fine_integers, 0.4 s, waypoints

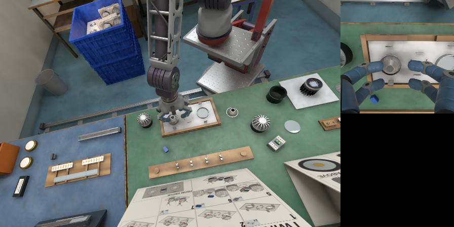R 745 134 50, 0 0 -100, -80 60 0, 40, tips 19 -30 131, 18 26 131, -18 28 130, -18 -32 131. Base. Camera 926 407 655, -25 -43 -87, -66 73 -17
74451,13431,4954,14036,-28060,25,4046,1857,-3029,13076,1842,2617,13142,-1842,2797,13009,-1842,-3174,13149,0,0,0

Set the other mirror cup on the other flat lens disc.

67545,20127,5368,19424,-24679,61,4567,1856,-3094,13077,1842,3061,13044,-1842,2925,12999,-1842,-3101,13085,-8,4,-3
